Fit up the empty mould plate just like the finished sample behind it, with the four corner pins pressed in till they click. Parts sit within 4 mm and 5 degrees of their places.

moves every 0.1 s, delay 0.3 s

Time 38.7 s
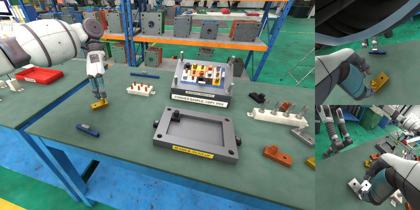C538 R658586311500600500400500500034t521531653i534585654m509586655e664537207 L437586387500600500465500594034t521469653i534414654m509414654e374536320

Re500486501
Re499486501 Le500499500
Re498485502
Re498486501 Le500498500
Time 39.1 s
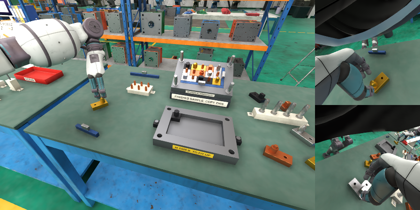C538 R658586310500600500400500500034t521531653i534585654m509586655e664530207 L437586386500600499465500594034t521469653i534414654m509414654e374536320

Re498483501
Re498484502
Re498485503
R500500500e497484502
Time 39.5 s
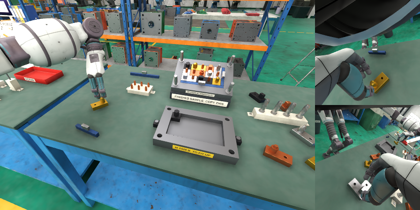C538 R658585310500600500400500500034t521531653i534585654m509586655e664525207 L437585386500600499465500594034t522469653i534414654m509414654e374535320

hold
hold
hold
hold
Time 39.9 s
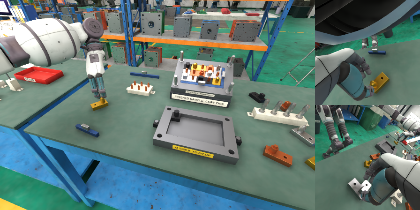C538 R658585310500600500400500500034t521531653i534585654m509586655e663517208 L437585386500600500465500594034t521469653i534414654m509414654e374535320

hold
R501506502500499500500
R501512503e501508505
R501516502500499500500e502513504
